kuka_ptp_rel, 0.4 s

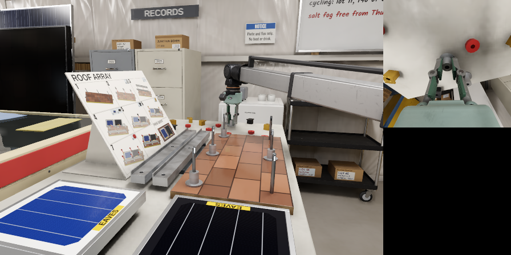R joints -57 95 282 284 0 -95 57, 606 857 911, 0 0 -100, 0 100 0, 20. Torso joints 557. Base. Camera -513 305 1157, 80 56 -22, 57 -82 0

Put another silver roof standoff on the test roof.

PTP_REL {A1 -1.02, A2 3.78, A3 -16.4, A4 -16.4, A5 0.00, A6 -3.80, A7 1.02}
GRIP(11.8)
